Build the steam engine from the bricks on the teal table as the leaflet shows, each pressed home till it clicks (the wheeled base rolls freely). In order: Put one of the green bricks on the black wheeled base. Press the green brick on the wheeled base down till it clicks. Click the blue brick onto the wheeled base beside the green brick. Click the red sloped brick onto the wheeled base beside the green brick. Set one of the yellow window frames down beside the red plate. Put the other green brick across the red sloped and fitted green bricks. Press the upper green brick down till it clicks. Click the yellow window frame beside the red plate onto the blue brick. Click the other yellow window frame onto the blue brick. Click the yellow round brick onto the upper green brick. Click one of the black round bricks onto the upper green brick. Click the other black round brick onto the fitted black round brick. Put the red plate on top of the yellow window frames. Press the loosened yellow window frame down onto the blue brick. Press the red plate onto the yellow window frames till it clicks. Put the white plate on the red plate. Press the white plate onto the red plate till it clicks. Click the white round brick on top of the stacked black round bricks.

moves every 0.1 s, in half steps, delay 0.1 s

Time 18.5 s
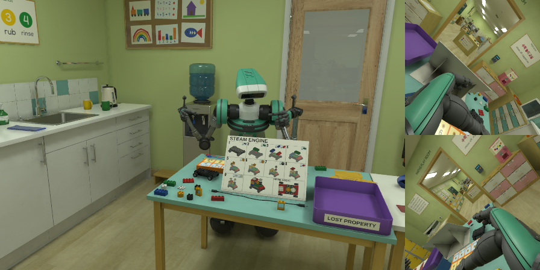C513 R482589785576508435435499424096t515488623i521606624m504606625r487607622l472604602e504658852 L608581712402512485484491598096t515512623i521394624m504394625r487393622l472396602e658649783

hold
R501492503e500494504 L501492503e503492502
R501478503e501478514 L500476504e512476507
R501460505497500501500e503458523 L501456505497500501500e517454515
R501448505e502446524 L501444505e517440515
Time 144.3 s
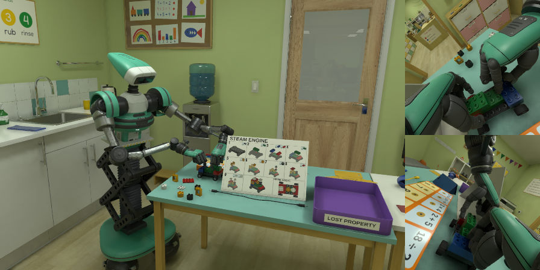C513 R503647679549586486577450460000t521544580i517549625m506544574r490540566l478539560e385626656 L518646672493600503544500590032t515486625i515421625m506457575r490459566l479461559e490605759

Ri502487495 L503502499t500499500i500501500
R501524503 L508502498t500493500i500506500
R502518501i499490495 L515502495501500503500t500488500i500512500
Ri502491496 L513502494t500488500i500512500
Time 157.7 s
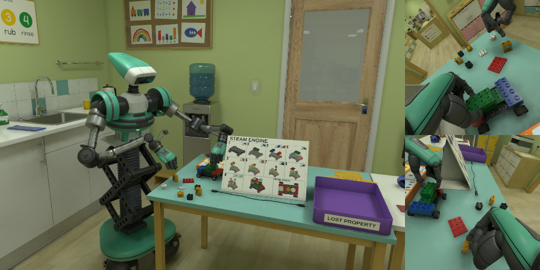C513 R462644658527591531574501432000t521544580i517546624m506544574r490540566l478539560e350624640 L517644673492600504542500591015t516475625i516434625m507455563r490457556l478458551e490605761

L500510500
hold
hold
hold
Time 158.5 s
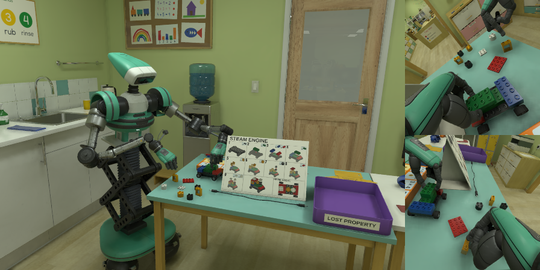C513 R462644658527591531574501432000t521544580i517546624m506544574r490540566l478539560e350624641 L517645673492600504543500590016t516475625i516434625m507455563r490457556l478458551e490605761

L500500500t500501500
Lt500502500i500499500
L500498500t500502500i500498500
L499494502t500506500i500493500m500501502r500501502l500501501
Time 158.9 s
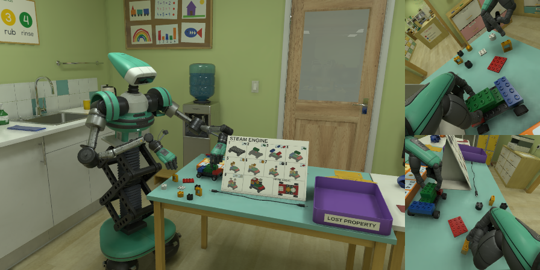C513 R462644658527591531574501432000t521544580i517546624m506544574r490540566l478539560e350624640 L517645673492600504543500590019t515478625i516432625m507455563r490457556l478458551e490605761

L499486502499500497500i500492500m500501506l500502504
L499480502497500494500i500495500m500502507r500502506l501503504
L499478502497502494500t500501500i499498500m500501507r500501504l501502505
L497480498497502494500m500500505l500500503
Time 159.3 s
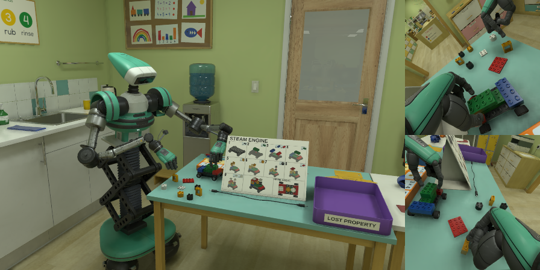C513 R462644658527591531574501432000t521544580i517546624m506544574r490540566l478539560e350624640 L517642673495600503543500590027t515483625i516424625m507457570r490460561l479461555e491605763

L486486487497500494500r500500502l500500503
L476494481496500495500m500500502r500500502
L471500478498502496500r500500502
L474500478498502496500r500500502l501500502
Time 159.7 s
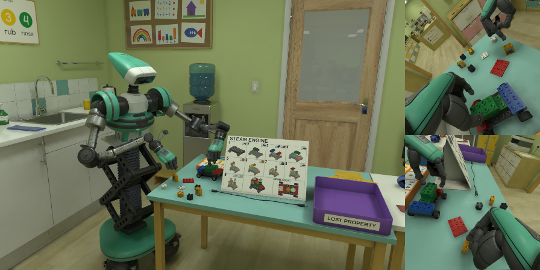C513 R462644658527591531574501432000t521544580i517546624m506544574r490540566l478539560e350624640 L514640670498600501543500590028t515483625i515424625m507457574r490460563l478461558e490605763

L483500485r500500502
Lr500500502
hold
hold
hold
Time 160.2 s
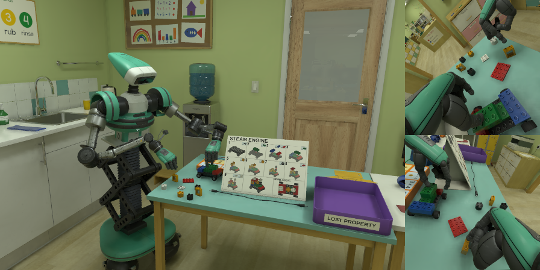C513 R462644658527591531574501432000t521544580i517546624m506544574r490540566l478539560e350624640 L511640668500600500544500590027t515483625i515424625m507457574r490460566l479461560e490606762

L501496498
L501494498
L499500497
L498506499
L500512500
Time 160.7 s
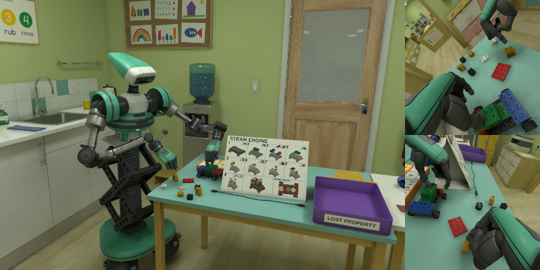C513 R462644658527591531574501432000t521544580i517546624m506544574r490540566l478539560e350624640 L511640667500600500544500590027t515483625i515424625m507457574r490460566l479461560e490606762

L500512500
L499512502
L499514502
L499518502
